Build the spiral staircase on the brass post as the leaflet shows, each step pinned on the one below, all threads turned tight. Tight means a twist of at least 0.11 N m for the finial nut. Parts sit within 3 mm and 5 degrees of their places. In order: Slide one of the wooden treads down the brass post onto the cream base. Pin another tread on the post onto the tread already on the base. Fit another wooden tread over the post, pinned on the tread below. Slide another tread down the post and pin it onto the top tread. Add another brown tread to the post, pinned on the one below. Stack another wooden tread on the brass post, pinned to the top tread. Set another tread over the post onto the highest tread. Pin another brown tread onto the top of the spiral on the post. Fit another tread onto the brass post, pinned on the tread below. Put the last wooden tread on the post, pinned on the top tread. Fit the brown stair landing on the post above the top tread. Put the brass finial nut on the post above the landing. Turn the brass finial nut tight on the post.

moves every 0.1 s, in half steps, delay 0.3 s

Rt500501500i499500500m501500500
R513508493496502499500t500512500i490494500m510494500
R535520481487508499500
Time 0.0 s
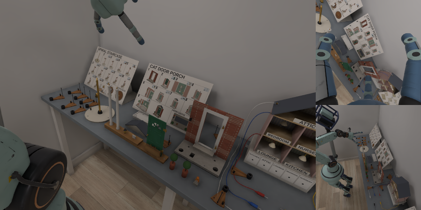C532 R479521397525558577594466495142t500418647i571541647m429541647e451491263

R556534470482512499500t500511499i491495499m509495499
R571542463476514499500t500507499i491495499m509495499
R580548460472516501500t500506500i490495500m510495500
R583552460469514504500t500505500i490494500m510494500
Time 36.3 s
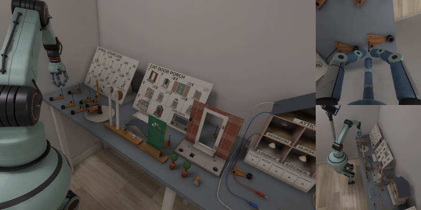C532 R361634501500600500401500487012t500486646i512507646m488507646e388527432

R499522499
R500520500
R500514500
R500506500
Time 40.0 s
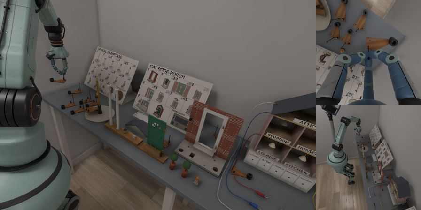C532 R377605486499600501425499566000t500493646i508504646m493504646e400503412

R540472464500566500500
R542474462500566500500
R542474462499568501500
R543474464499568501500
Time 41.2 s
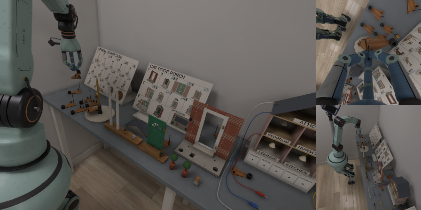C532 R406587461500600502562499578000t500493646i507504645m492504646e412488383

R555466451499562499500
R548470455499552499500i491495495m510495494
R536478465500536500500
R521486481500518500500
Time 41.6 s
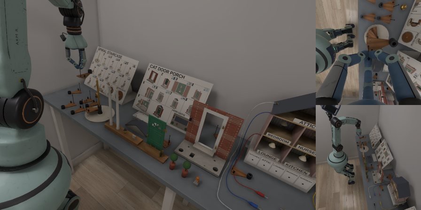C532 R417580451499600502592500539000t500493646i507504645m492504646e414485370

R508494494499506499500
hold
hold
R497508500499498499500
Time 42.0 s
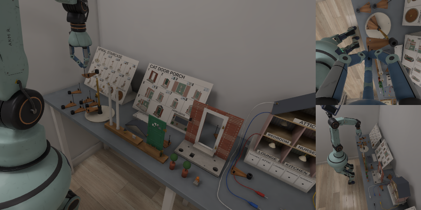C532 R423577446500600502597500522000t500493646i507504646m493504646e413484365

R496514496500498497500
R494514494500496497500
R494514494
R497516497
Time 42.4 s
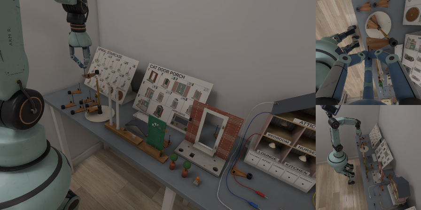C532 R422579446501600501597499523000t500493646i507504646m493504646e413484366

R500518500
R500518500
R500516500
R500514500
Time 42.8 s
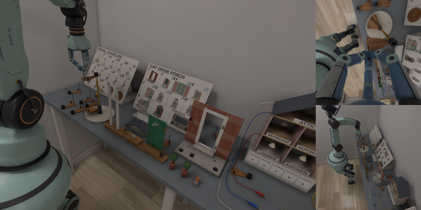C532 R422582446501600501597498525000t500493646i507504646m493504646e413485366

R500512500
R500510500
R500510500
R500512500
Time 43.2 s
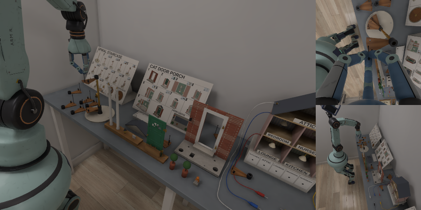C532 R421585446501600501597499525000t500493646i507504646m493504646e414485368

R500512500
R501514501
R501516501
R501522501
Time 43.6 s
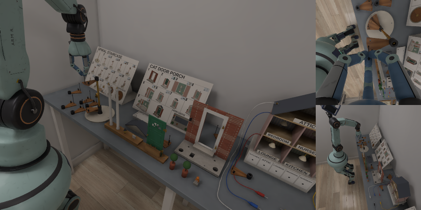C532 R421588446501600501597499525000t500493646i507504646m493504646e414485369

R500530503
R499542501
R500548500
R501556499
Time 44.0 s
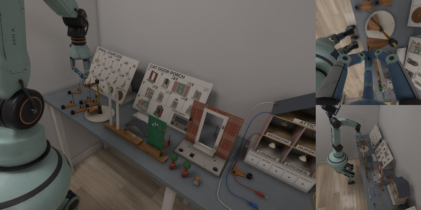C532 R422592446501600501597499525000t500493646i507504646m493504646e414485372

R501560499
R500562500
R500560500
R500560500
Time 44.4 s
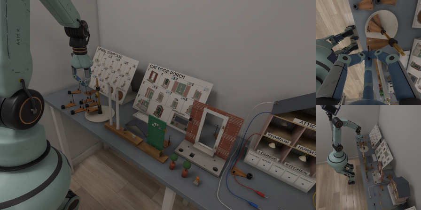C532 R422604446501600500597499524000t500493646i507504646m493504646e415487379

R500558500
R500546500
R500534500
R500524500
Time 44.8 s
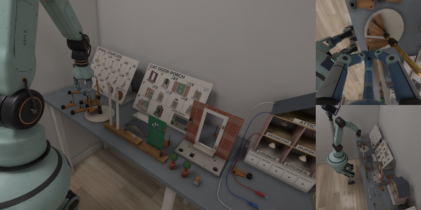C532 R422617446501600500597499525000t500493646i507504646m493504646e416490388

R500516500
R500508500
hold
hold
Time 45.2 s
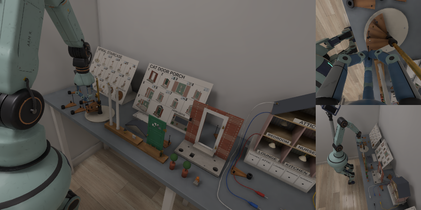C532 R422623446501600501597499524000t500493646i507504646m493504646e417492393

hold
R501500499501498499500
hold
R500504497
R499508499
R500510500
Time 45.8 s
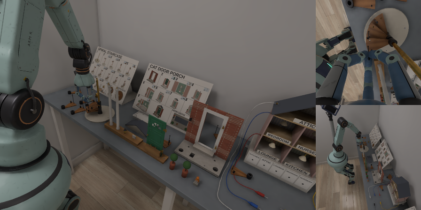C532 R422623446502600501597498525000t500493646i507504646m493504646e417492392

R500508500
R500506500
R500506500501500499500
R499506499504500498500
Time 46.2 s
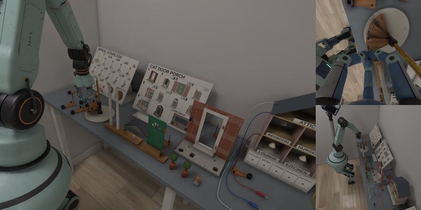C532 R422625446502600501597498525000t500493646i507504646m493504646e417493394

R497504497506500497500
R499502499506500497500
hold
hold
